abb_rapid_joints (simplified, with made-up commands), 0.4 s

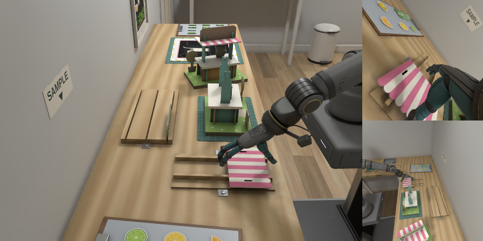R joints 80 -46 109 110 34 27 18, 442 270 853, 0 -5 -100, 100 1 0, 81, tips 13 -26 94, 18 104 95, 3 105 95. Torso joints 467. Base. Camera 609 879 1385, 0 -84 -55, -100 1 -1
MoveAbsJ [79.7,-45.7,108.9,109.9,34.2,27.1,18.1], v10, fine, tool0;
g_MoveTo 80.6;
Set_thumb [12.8,-25.6,94.4];
Set_index [17.8,103.7,94.9];
Set_middle [3.1,105.0,95.4];
Set_torso [467.4];
Set_base [0.0,0.0,0.0];

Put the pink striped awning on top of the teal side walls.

MoveAbsJ [81.3,-46.8,111.9,110.8,35.8,24.2,17.7], v50, fine, tool0;
Set_thumb [12.8,-23.4,95.5];
Set_index [17.8,102.0,96.0];
Set_middle [3.1,102.7,97.3];
Set_base [0.1,0.1,0.0];
